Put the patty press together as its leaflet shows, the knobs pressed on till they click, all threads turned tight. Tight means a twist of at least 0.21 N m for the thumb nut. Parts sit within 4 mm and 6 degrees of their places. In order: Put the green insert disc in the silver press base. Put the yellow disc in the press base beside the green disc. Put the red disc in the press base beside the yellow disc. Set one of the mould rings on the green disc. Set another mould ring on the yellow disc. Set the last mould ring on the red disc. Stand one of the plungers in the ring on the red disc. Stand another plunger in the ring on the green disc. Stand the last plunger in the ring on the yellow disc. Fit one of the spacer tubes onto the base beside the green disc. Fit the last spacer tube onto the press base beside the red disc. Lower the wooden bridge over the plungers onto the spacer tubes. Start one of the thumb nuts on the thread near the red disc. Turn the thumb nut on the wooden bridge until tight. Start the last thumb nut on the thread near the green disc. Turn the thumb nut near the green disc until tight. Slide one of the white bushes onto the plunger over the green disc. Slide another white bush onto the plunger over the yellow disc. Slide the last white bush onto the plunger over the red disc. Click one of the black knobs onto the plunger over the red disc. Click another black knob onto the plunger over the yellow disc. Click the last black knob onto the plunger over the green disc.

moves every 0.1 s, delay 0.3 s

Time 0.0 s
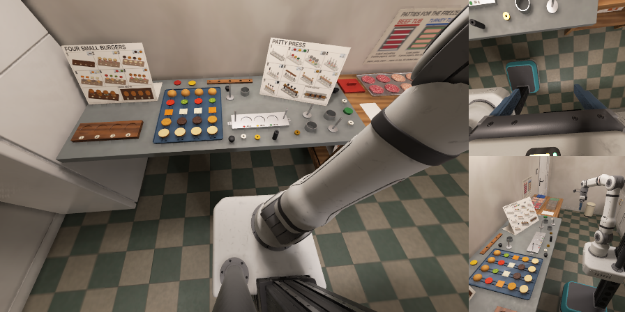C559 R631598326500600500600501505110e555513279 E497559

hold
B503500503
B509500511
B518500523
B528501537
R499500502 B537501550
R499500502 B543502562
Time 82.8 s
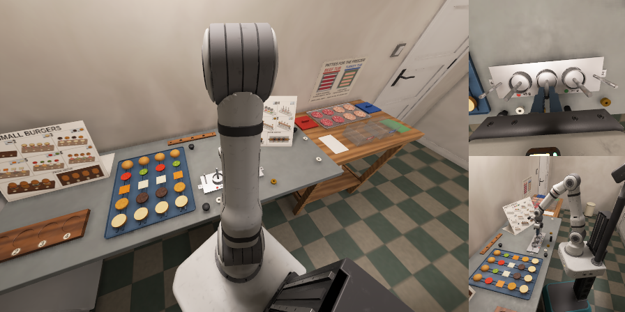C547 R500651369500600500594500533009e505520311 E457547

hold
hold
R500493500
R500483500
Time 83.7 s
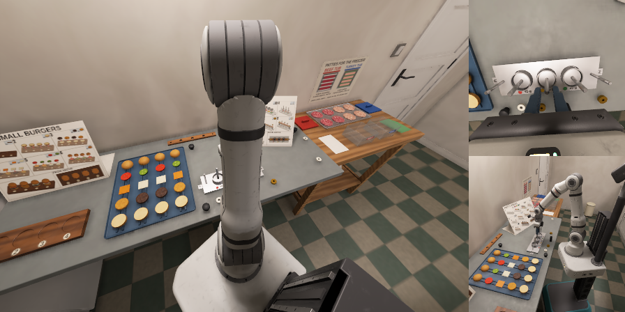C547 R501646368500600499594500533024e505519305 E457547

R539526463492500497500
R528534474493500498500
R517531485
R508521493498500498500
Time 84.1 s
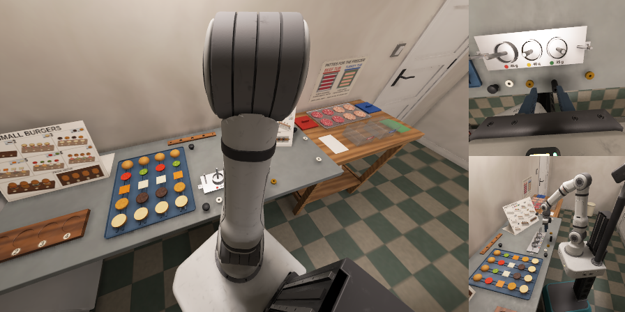C547 R519642351504599488594500533042e509517296 E457547

R502510497
hold
hold
hold
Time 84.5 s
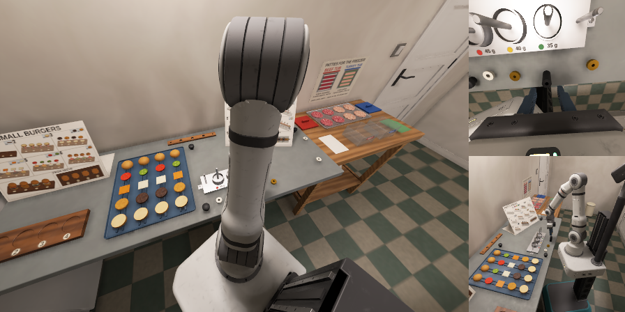C547 R525653346505598483594501533042e512518303 E457547

R500507500
R500515499
R500523499
R500525500
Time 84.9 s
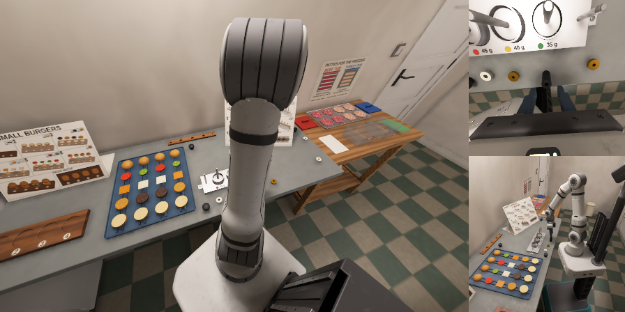C547 R525654345506598483594500534042e512518304 E457547

R500521500
R500514500
R500507499
hold
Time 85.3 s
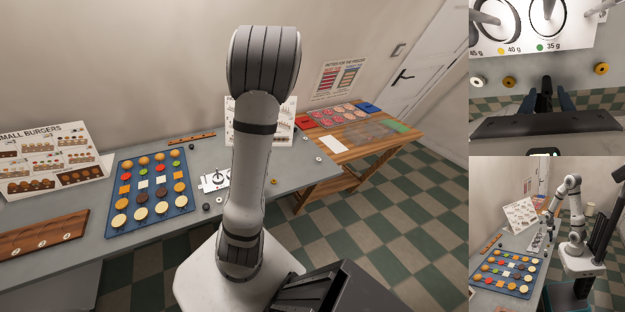C547 R525663345506598483594500534042e513521313 E457547

R500500500
R500500500500500500472
hold
hold
hold
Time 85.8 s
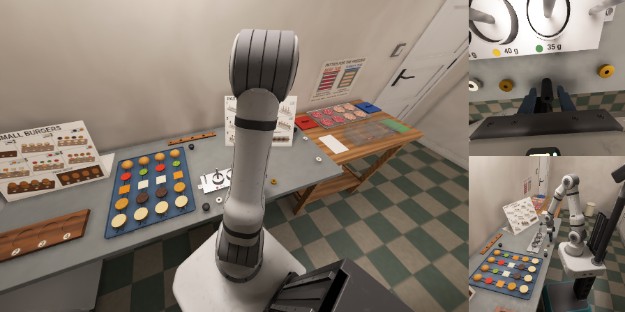C547 R525665345506598483594500534042e514523317 E457547

hold
hold
hold
hold
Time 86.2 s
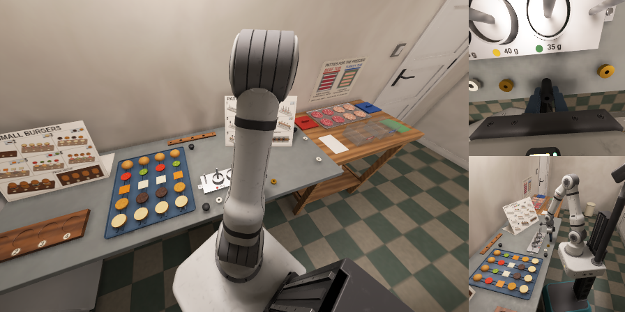C547 R525665345506598483594500534023e514523317 E457547

R500489501
R500475503
R501457508
R503445514
R505439522
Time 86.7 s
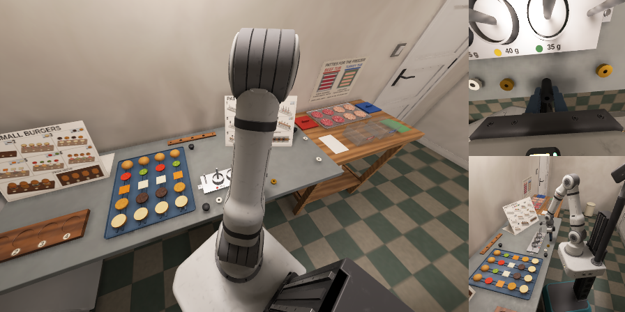C547 R525663345506598483594500534022e514522315 E457547

R506441529
R508454543
R511470556
R512488563
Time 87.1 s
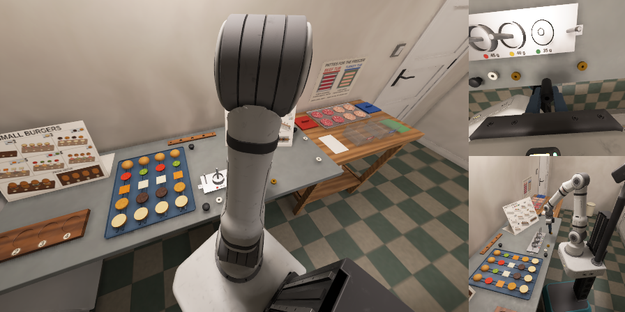C547 R527641352506598483594500534022e511517299 E457547

R512502560
R508514538
R504520516
R501515502
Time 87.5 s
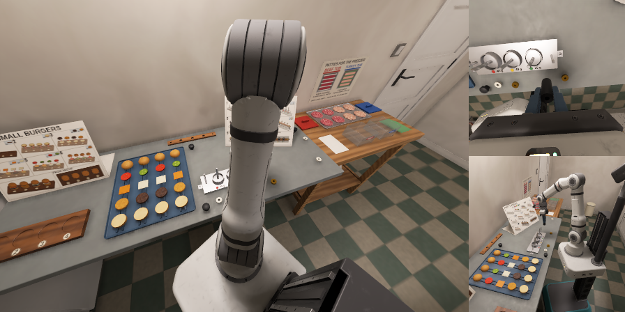C547 R531630374506598482594500533022e512519306 E457547

R500507500
hold
hold
hold
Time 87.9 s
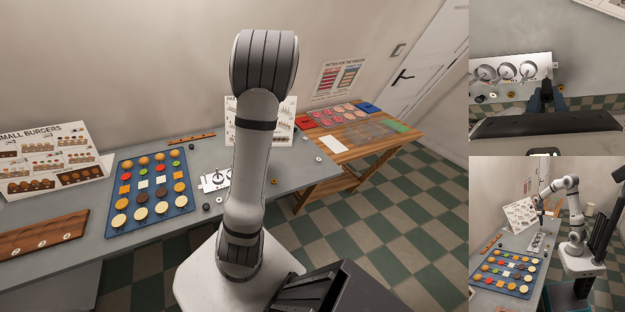C547 R533636381506598483594500534022e514523317 E457547

R500505499
R500510499
R500512499
R500510500
R500508500
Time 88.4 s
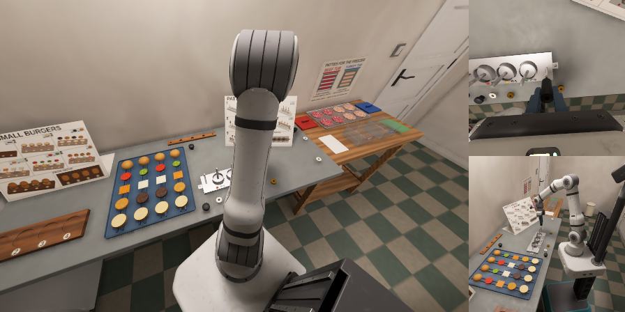C547 R533637381506598483594500534022e514523318 E457547

R500507500
hold
R500502500
R500500500
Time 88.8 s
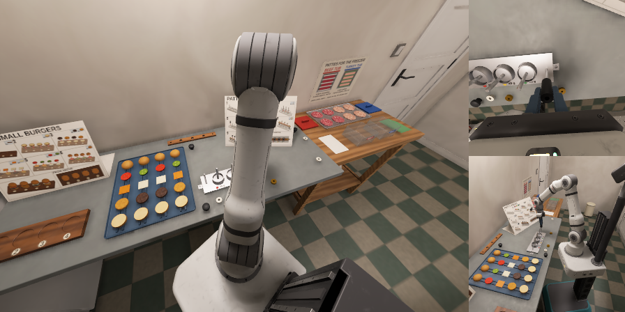C547 R533642380506598483594500534022e515524320 E457547

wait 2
R500502500
R500505500
R500508500
R500507500
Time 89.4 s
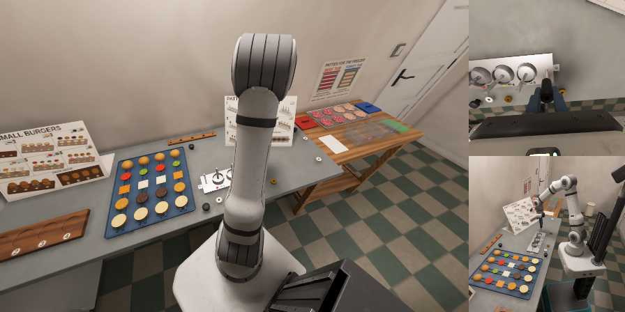C547 R533643380506598483594500534022e515524321 E457547

hold
R500501500
hold
hold
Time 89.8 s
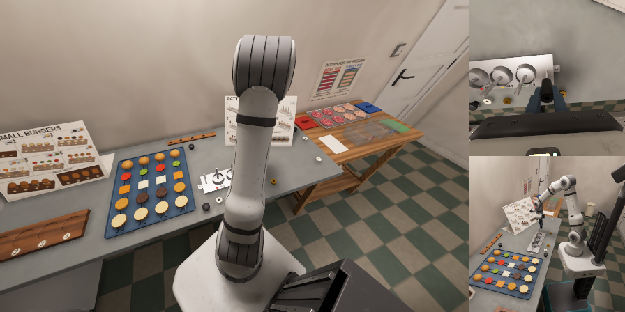C547 R533645380506598483594500534022e515525322 E457547

R500510500
R500521500
R500530500
R500531500
R500525500
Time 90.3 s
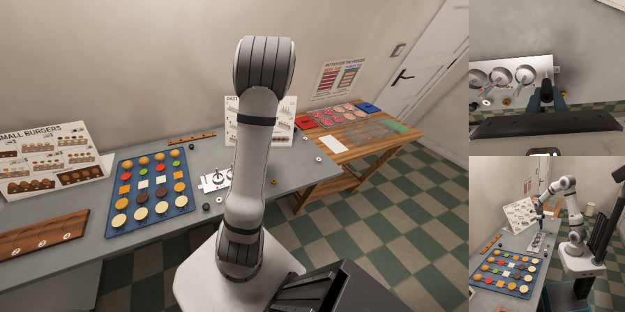C547 R533648381506598483594500534022e516526324 E457547

R500517500500500500510
hold
R500502499
hold
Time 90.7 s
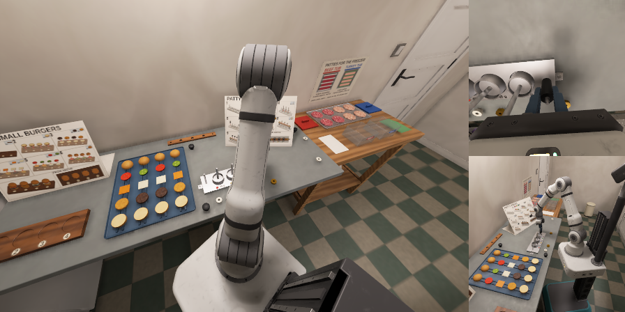C547 R533659380506598483594500533022e517530331 E457547

hold
hold
R500492500
R500482500
R498467501501499500500
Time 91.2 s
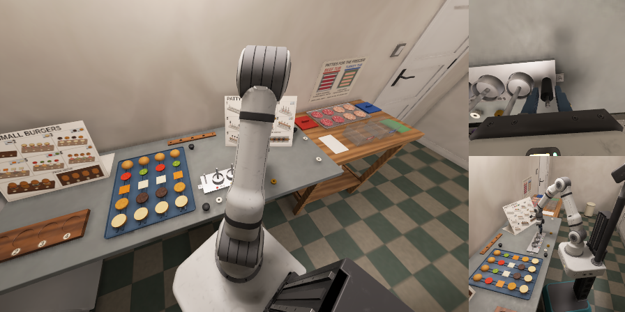C547 R533660380506598483594500533032e517531332 E457547

R494459503501498500500
R479459509502494501500
R465465515502490502500
R461472518502489502500
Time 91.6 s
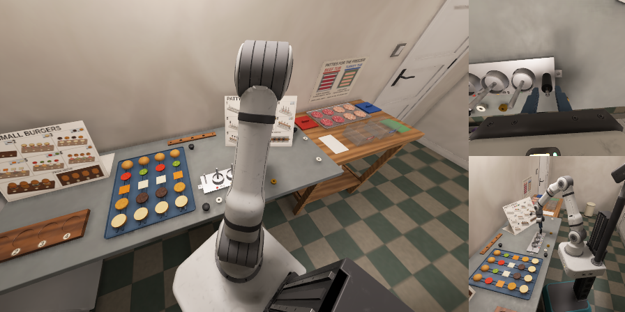C547 R532651380506598483594500534032e516528328 E457547

R465477516502491501500
R475483511502493501500
R483488508502495501500
hold
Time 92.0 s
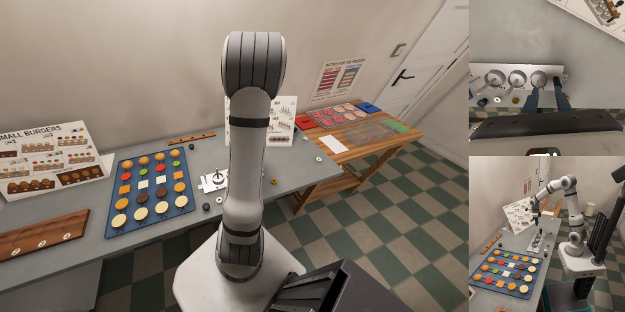C547 R520638386506599487589500546032e511524320 E457547

R498499501
R500500500
hold
hold
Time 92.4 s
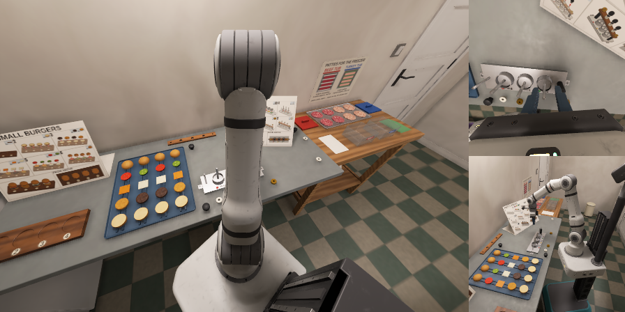C547 R514634389506599490586500551032e508523318 E457547

B498500503
B492500511
B483500525
B474499542
R500500499 B465499557
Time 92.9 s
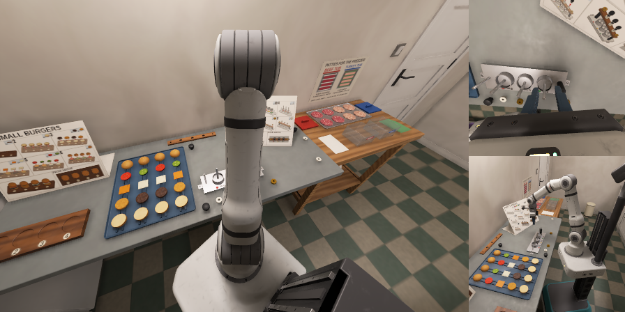C547 R514634389506599489586500551032e508523318 E457547

B458498573
R499500499500499500500 B451497587
B447497598
B444497606
